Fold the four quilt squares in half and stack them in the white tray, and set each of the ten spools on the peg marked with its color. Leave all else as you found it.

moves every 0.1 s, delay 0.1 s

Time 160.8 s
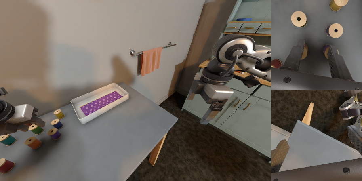C537 R556569308500600500491500400108e617536276 L403588302490595528595501531043e368534225

L521515505497506498500e501496518
L510514502499503499500e501499509
L504511501
L501506501
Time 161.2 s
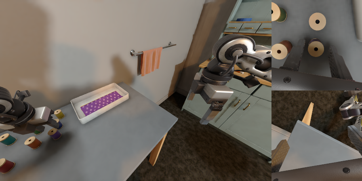C537 R556569308500600500491500400108e617536276 L407593303492596526596501527043e369533231

hold
hold
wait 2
L500502500
L500504499
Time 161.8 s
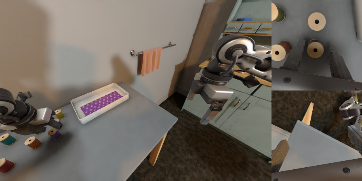C537 R557569308500600500491500400108e617536276 L407593303492596527596501527043e369533231

L500505499
L500506500
L500506500
L500505500
